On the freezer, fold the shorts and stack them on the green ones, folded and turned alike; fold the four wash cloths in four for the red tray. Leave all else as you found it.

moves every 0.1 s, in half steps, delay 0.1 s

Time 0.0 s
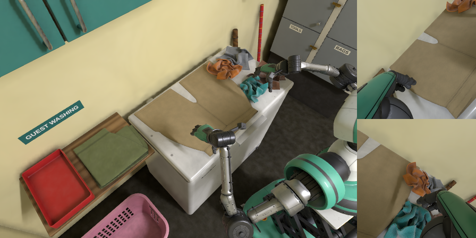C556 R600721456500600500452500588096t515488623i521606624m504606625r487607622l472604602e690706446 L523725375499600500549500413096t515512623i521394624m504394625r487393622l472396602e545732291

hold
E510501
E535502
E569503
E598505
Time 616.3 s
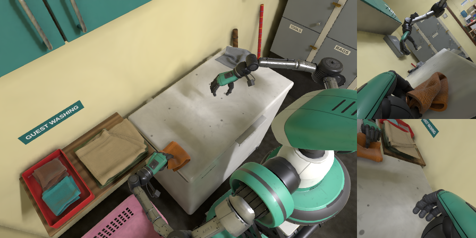C556 R547729447491600500400491497049t515515624i521579625m504579625r487580621l472581609e659689439 L479762371541578547449563441000t516457621i516438625m506455563r490457556l478458551e495720274

L496458505490498510500
L495452504489496512500
L494444505486492512500e481442481
L494436508483490513500t505468481
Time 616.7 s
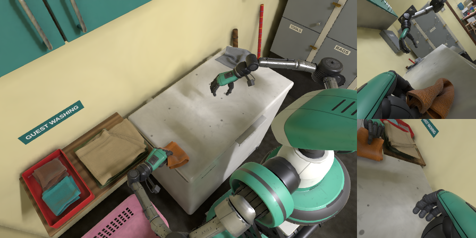C556 R547729447491600500400491497049t515515624i521579625m504579625r487580621l472581609e658689439 L478754371534584541446554435000t516457621i516438625m506455563r490457556l478458551e492711270

L492428511481486513500
L489426515479480515500
L485430517481478513500
L485436517483478510500
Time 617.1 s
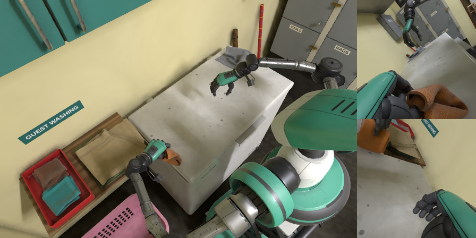C556 R547729447491600500400491497049t515515624i521579625m504579625r487580621l472581609e658689439 L476739374520593532450537422000t515457621i516438624m506455563r490457556l478458551e489697268

L483448517487476508500
L479456519489474505500
L478462521492474501500
L476464522493472500500
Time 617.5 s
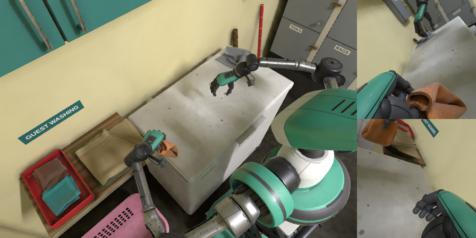C556 R547729447491600500400491497049t515515624i521579625m504579625r487580621l472581609e658689439 L471728377511596525464527411000t515458622i516438624m506455563r490457556l478458551e488694269

L474466523493468500500
L472470524494466501500
L471472523496466499500
L470476520496468499500
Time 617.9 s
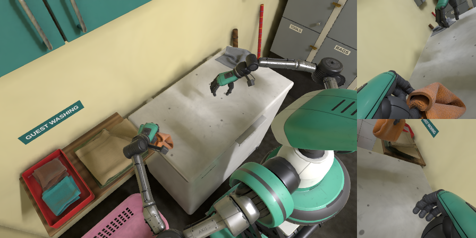C556 R547729447491600500400491497049t515515624i521579625m504579625r487580621l472581609e658689439 L465722382505597522486523404000t514458622i516439624m506455563r490457556l478458551e486696273

L471480516496468499500
L475484514498468499500
L475488511501470498500
L476492510501472498500
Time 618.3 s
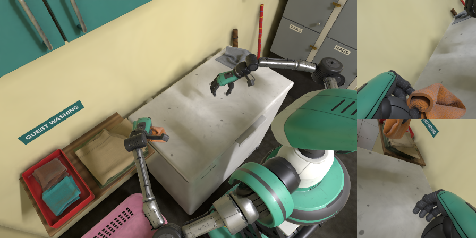C556 R547729447491600500400491497049t515515624i521579625m504579625r487580621l472581609e658689439 L459718385502598521510521403000t513458621i516439624m506455563r490457556l478458551e485697275

L475492507502472501500t508466480i507538478
L476494505502472501500
L476494502503472502500
L476494502505472504500
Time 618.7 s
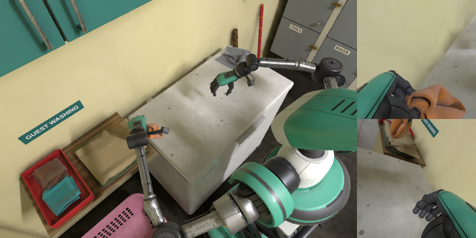C556 R547729447491600500400491497049t515515624i521579625m504579625r487580621l472581609e659689439 L453716387497597522530522407000t512458621i517439624m506455563r490457556l478458551e485697276

L476494500506472505500
L477496498506472505500
L477498498506472505500
L480498497508474503500i507538478
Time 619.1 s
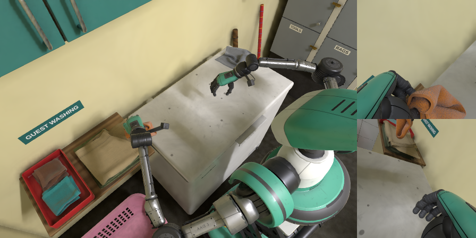C556 R547729447491600500400491497049t515515624i521579625m504579625r487580621l472581609e659689439 L448715387489596526548528417000t510457621i517439624m506455563r490457556l478458551e485696275

L487500498505484504500
hold
hold
L501498498
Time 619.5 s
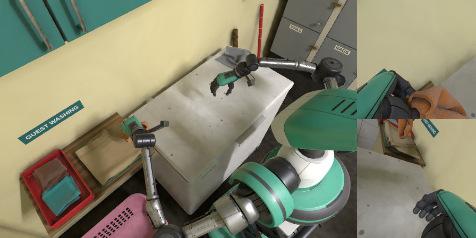C556 R547729447491600500400491497049t515515624i521579625m504579625r487580621l472581609e659689439 L445715387485595527555531423000t510457621i517439624m506455563r490457556l478458551e485696274

hold
hold
hold
hold
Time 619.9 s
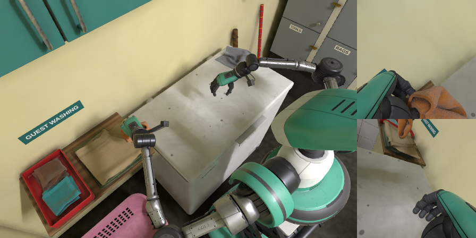C556 R547729447491600500400491497049t515515624i521579625m504579625r487580621l472581609e659689439 L445715387485595527555531423000t510457621i517439624m506455563r490457556l478458551e485696274

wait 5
B500502500
B499508498
B498517496
B498527493
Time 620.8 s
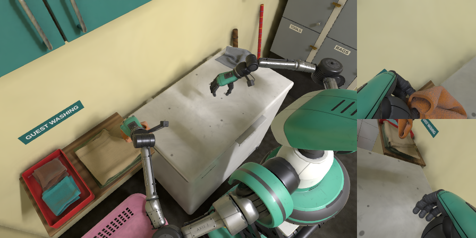C556 R546729446491600500400491498049t515515624i521579625m504579625r487580621l472581609e657689436 L444715386485595527555531422000t510457621i517439624m506455563r490457556l478458551e483696272

B498535491
B497542490
B496548489
B496552487
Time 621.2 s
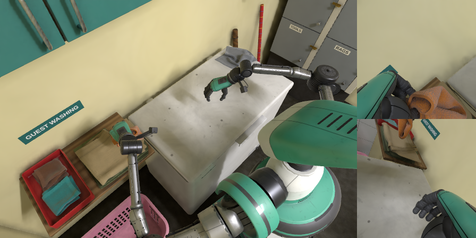C556 R536729435491600500400491501049t515515624i521579625m504579625r487580621l472581609e646689423 L431715379486595528552531421000t510457621i517439624m506455563r490457556l478458551e468696265

B496553486
B496553487
B496551488
B496547489
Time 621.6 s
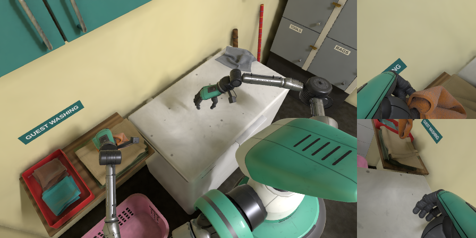C556 R524729424491600501400491504049t515515624i521579625m504579625r487580621l472581609e636689411 L418715371487595528550531419000t510457621i517439624m506455563r490457556l478458551e453696258

B496542490
B497535491
B498527493
B499518496
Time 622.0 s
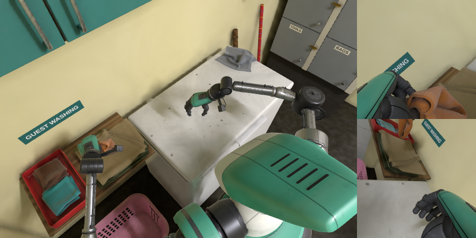C556 R513729415491600501401491507049t515515624i521579625m504579625r487580621l472581609e625689398 L406715365488595529547531417000t510457621i516439624m506455563r490457556l478458551e436696250

B499508498
hold
hold
hold
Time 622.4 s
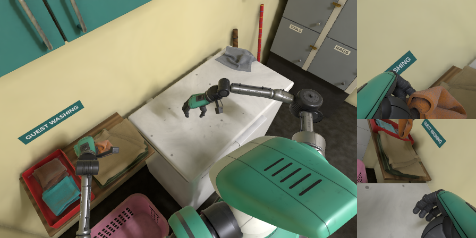C556 R512729414491600501401491508049t515515624i521579625m504579625r487580621l472581609e622689394 L404715365488595529547531417000t510457621i516439624m506455563r490457556l478458551e432696248

hold
hold
L473502494502498501500
L450504490503494502500
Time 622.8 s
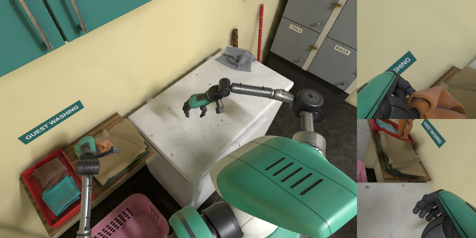C556 R512729414491600501401491508049t515515624i521579625m504579625r487580621l472581609e622689394 L402715364487595529547531418000t510457621i516439624m506455563r490457556l478458551e432696248

L440504488503494502500
L438506487503494502500
L438506487503494502500
L438504487503494502500
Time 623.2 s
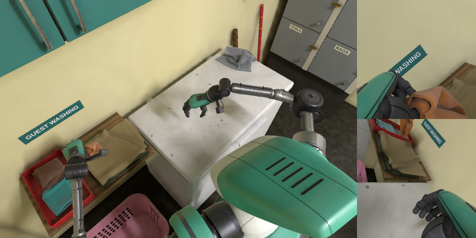C556 R512729414491600501401491508049t515515624i521579625m504579625r487580621l472581609e622689394 L389717362485594531550534420000t510457621i516439624m506455563r490457556l478458551e432696248

L440504488502494504500
L440504488504492505500
L440506488505492503500
L440504488503494502500
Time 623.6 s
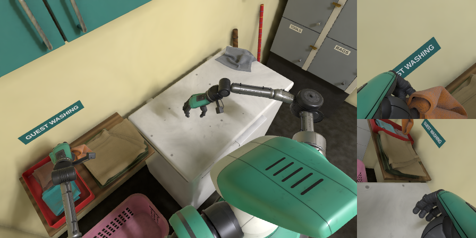C556 R512729414491600501401491508049t515515624i521579625m504579625r487580621l472581609e622689394 L375718359482593532554537424000t510457621i516439624m506455563r490457556l478458551e432698250

L440504488503494502500
L440504488502494504500
L440506488502494504500
L443504490503494502500i507539478
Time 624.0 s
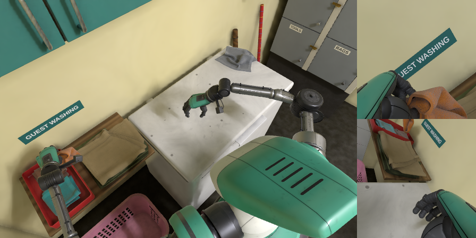C556 R512729414491600501401491508049t515515624i521579625m504579625r487580621l472581609e622689394 L362719357479592533556539427000t510457621i516439624m506455563r490457556l478458551e432701254

L465502493503496502500
hold
Li507539477
hold
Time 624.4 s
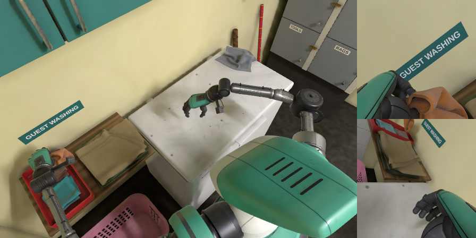C556 R512729414491600501401491508049t515515624i521579625m504579625r487580621l472581609e622689394 L358719356478591534557541429000t510457621i517439625m506455563r490457556l478458551e432702256

hold
L500500500
hold
L501500503
hold
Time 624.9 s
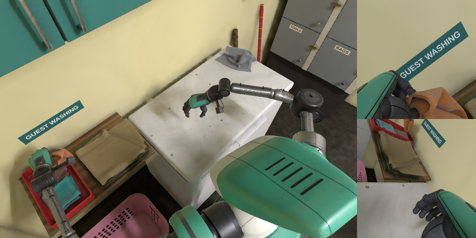C556 R512729414491600501401491508049t515515624i521579625m504579625r487580621l472581609e622689394 L357719356478591534557541429000t510457621i517439625m506455563r490457556l478458551e432702256

hold
hold
hold
hold
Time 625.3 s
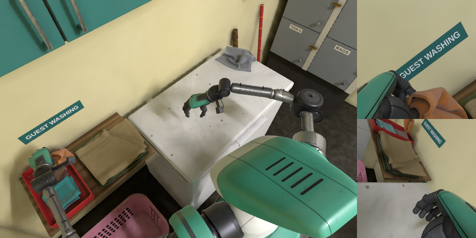C556 R512729414491600501401491508049t515515624i521579625m504579625r487580621l472581609e622689394 L358719357478591534557541429000t510457621i517439625m506455563r490457556l478458551e432702257

hold
hold
hold
hold
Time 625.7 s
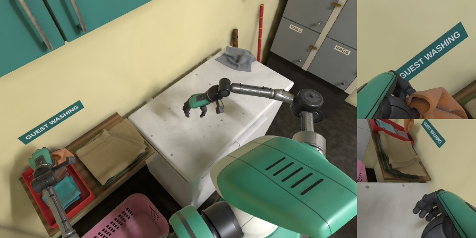C556 R512729414491600501401491508049t515515624i521579625m504579625r487580621l472581609e622689394 L358719356478591534557541429000t510457621i517439625m506455563r490457556l478458551e432702256

hold
hold
L479500500502496501500
L459502499504494505500
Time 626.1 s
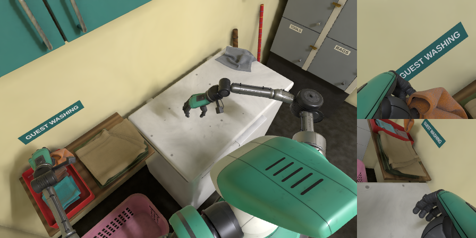C556 R512729414491600501401491508049t515515624i521579625m504579625r487580621l472581609e622689394 L357719356478591534557541429000t510457621i517439625m506455563r490457556l478458551e432703258

L453506501504494505500
L455508502504492505500
L457510503506492506500
L460510505506494506500
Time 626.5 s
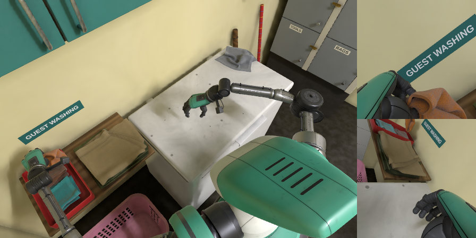C556 R512729414491600501401491508049t515515624i521579625m504579625r487580621l472581609e622689394 L347721357473589536560545433000t509457621i517439625m506455563r490457556l478458551e431705264

L462512506504494505500
L465514508504494505500
L469516510506494506500
L472516509506496506500
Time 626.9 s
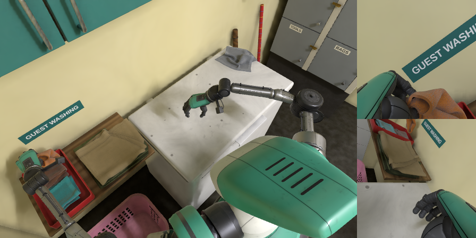C556 R512729414491600501401491508049t515515624i521579625m504579625r487580621l472581609e622689394 L339724358469587538561549438000t509457621i517439625m506455563r490457556l478458551e432707271

L473518510504496505500
L477522512504496505500
L479528513504496505500
L479530513506496506500
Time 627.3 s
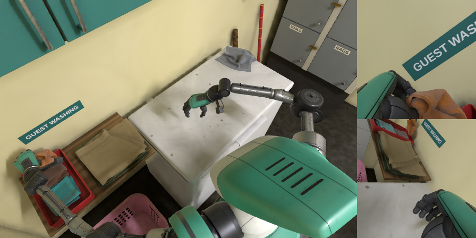C556 R512729414491600501401491508049t515515624i521579625m504579625r487580621l472581609e622689394 L333729361465585540561553441000t509456621i517439625m506455563r490457556l478458551e432707279

L482532515506496506500
L485532514503496506500
L492522509
hold
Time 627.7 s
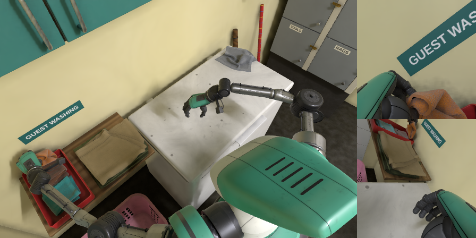C556 R512729414491600501401491508049t515515624i521579625m504579625r487580621l472581609e622689394 L329736364461582542560557444000t509456621i517439625m506455563r490457556l478458551e434708287

hold
hold
L500500500
hold
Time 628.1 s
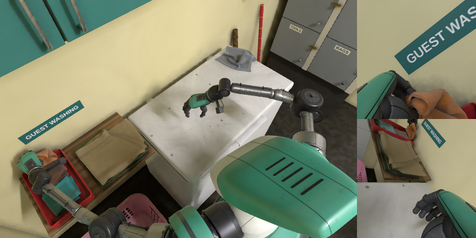C556 R512729414491600501401491508049t515515624i521579625m504579625r487580621l472581609e622689394 L329736364461582542560557444000t509456621i517439625m506455563r490457556l478458551e434707287

L497500505503500502500
L495500513508500507500
L494504515507500508500
L496508511506500506500
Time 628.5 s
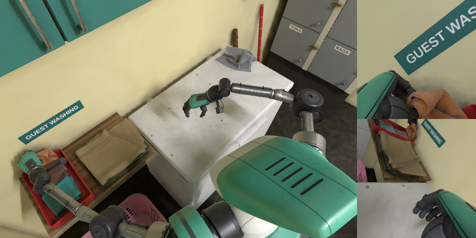C556 R512729414491600501401491508049t515515624i521579625m504579625r487580621l472581609e622689394 L329736365459580544559560446000t509456621i517439625m506455563r490457556l478458551e435707290

L499508506
L502510501
L503510499
L504512498
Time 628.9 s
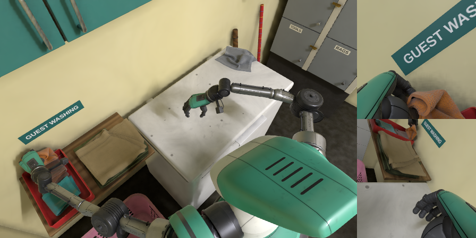C556 R512729414491600501401491508049t515515624i521579625m504579625r487580621l472581609e622689394 L328739367457578546557563447000t509456621i517439625m506455563r490457556l478458551e436706294

L503510495
L504508493
L507506492498500499500
L510506490
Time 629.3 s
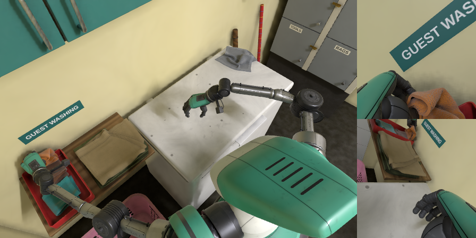C556 R512729414491600501401491508049t515515624i521579625m504579625r487580621l472581609e622689394 L329741366457578546558563447000t509456621i517439625m506455563r490457556l478458551e436709291

L512504486498500499500
L513506485499500497500
L512506486499500497500
L511506488e497506466
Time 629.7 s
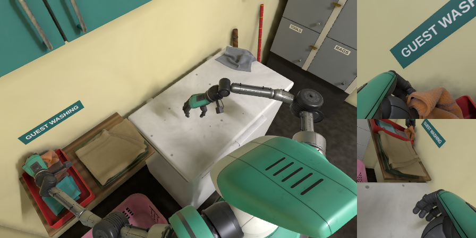C556 R512729414491600501401491508049t515515624i521579625m504579625r487580621l472581609e622689394 L331742363458579544559561447000t509456621i517439625m506455563r490457556l478458551e435714283

L511506488498502499500
L510508487
L509508489
L510508490
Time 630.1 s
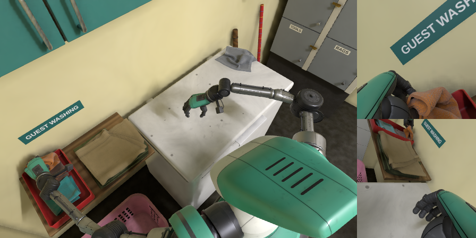C556 R512729414491600501401491508049t515515624i521579625m504579625r487580621l472581609e622689394 L333744361459580544559560446000t509456621i517439625m506455563r490457556l478458551e435715277

L510508490500502500500
L509510489
L508510491
L508510491
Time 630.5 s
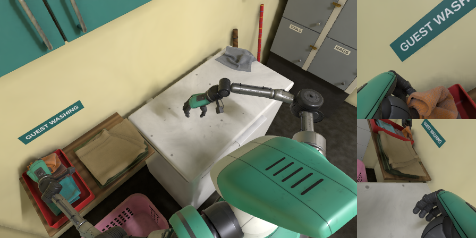C556 R512729414491600501401491508049t515515624i521579625m504579625r487580621l472581609e622689394 L335746359459580544558560445000t509456621i517439625m506455563r490457556l478458551e435716274

L507508492500502500500
hold
hold
hold
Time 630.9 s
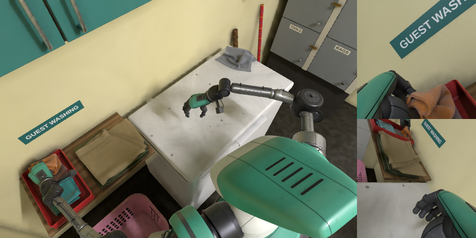C556 R512729414491600501401491508049t515515624i521579625m504579625r487580621l472581609e622689394 L336747358460580545558560445000t509456621i517439625m506455563r490457556l478458551e436717272

hold
hold
L502498501
hold
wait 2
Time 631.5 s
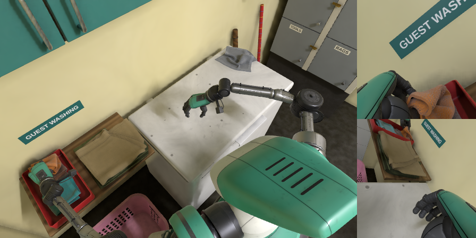C556 R512729414491600501401491508049t515515624i521579625m504579625r487580621l472581609e622689394 L336747358460580545558560445000t509456621i517439625m506455563r490457556l478458551e436717272

hold
L505500496
L508502491500502500500
L509504489
L509504489498502499500
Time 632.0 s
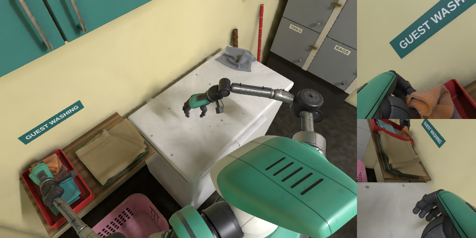C556 R512729414491600501401491508049t515515624i521579625m504579625r487580621l472581609e622689394 L337748356460580545557560444000t509456621i517439625m506455563r490457556l478458551e436717269

L509502489498504499500
L509504489
L510504490501502498500
L509504489501502498500
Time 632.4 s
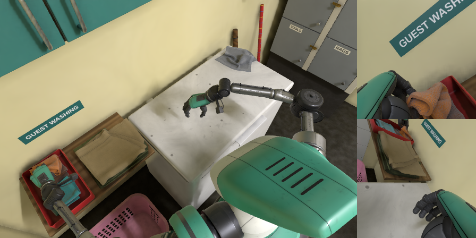C556 R512729414491600501401491508049t515515624i521579625m504579625r487580621l472581609e622689394 L339749354461581545557559443000t509456621i517439625m506455563r490457556l478458551e436717266

L506500494
hold
hold
hold
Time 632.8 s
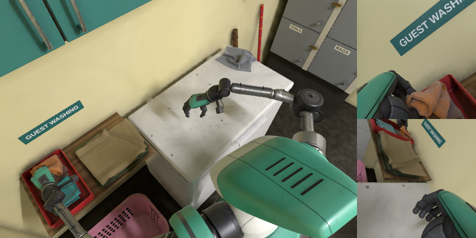C556 R512729414491600501401491508049t515515624i521579625m504579625r487580621l472581609e622689394 L340749353462581545557559443000t509456621i517439625m506455563r490457556l478458551e436717265

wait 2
L497498501t511469482i507538478
L495496501t510471484i506537480
L495496501498502499500t509479491i504529487m500500502r500501502l500501501
L497496501t507498500i501513496m500502504r500501504l501501503
